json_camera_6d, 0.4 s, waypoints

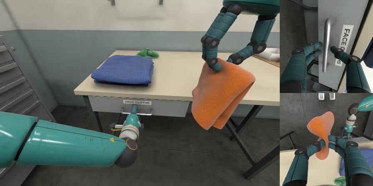R 169 -60 235, -11 82 57, -99 -14 2, 5, tips 0 -10 143, 12 11 145, -12 11 145. L -18 91 525, 9 -28 96, 1 -96 -28, 21, tips 0 19 145, 12 -18 147, -12 -19 146. Base. Head 6 34. Camera 1060, 0 -83 -56
{"right": {"position": [0.169, -0.060, 0.235], "rotation": [-0.100, 0.561, -0.822, -0.989, -0.144, 0.022], "gripper": 0.005, "thumb": [0.000, -0.010, 0.143], "index": [0.012, 0.011, 0.145], "middle": [-0.012, 0.011, 0.145]}, "left": {"position": [-0.018, 0.091, 0.525], "rotation": [-0.996, -0.037, 0.086, 0.012, -0.959, -0.283], "gripper": 0.021, "thumb": [0.000, 0.019, 0.145], "index": [0.012, -0.018, 0.147], "middle": [-0.012, -0.019, 0.146]}, "base": [0.000, 0.000, 0.000], "head": [0.100, 0.600]}

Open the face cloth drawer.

{"right": {"position": [0.169, -0.060, 0.235], "rotation": [-0.100, 0.561, -0.822, -0.989, -0.144, 0.022], "gripper": 0.000, "thumb": [0.000, 0.013, 0.130], "index": [0.012, -0.008, 0.136], "middle": [-0.012, -0.007, 0.136]}, "left": {"position": [-0.018, 0.091, 0.525], "rotation": [-0.996, -0.037, 0.086, 0.012, -0.959, -0.283], "gripper": 0.007, "thumb": [0.000, 0.013, 0.145], "index": [0.012, -0.011, 0.147], "middle": [-0.012, -0.013, 0.146]}, "base": [0.000, 0.000, 0.000], "head": [0.098, 0.600]}
